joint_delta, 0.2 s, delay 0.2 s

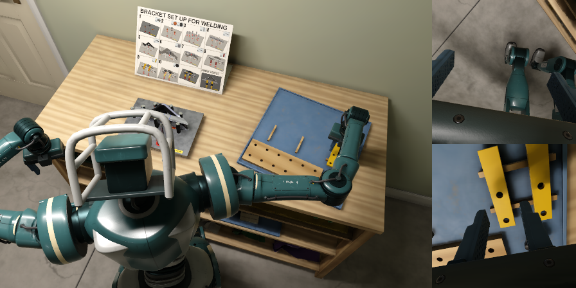R joints 88 112 -93 73 -88 86 5, 169 -730 74, 0 0 -100, -70 -71 0, 37. L joints 103 70 -91 127 -80 96 -122, 347 269 156, 0 0 -100, 0 -100 0, 110. Torso joints 376. Base. Camera -363 -70 1200, 52 -17 -84, -29 -96 1

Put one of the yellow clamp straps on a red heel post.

R499502486508503484505500
